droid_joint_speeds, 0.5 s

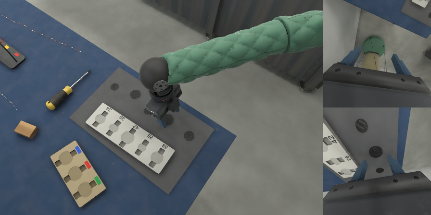R joints 58 51 -72 99 79 -93 54, 725 -306 39, -22 3 -97, -14 -99 0, 60. L joints 146 9 -139 138 124 -34 83, 460 15 300, -2 1 -100, -1 -100 -1, 89. Torso joints 790. Camera 580 2 799, 21 -38 -90, -88 -47 -1

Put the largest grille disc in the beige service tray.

[-0.03, -0.03, -0.01, -0.05, -0.03, 0.03, -0.03, 0.54, 0.00, 0.00, 0.00, 0.00, 0.00, 0.00, 0.00, 0.19, 0.000]
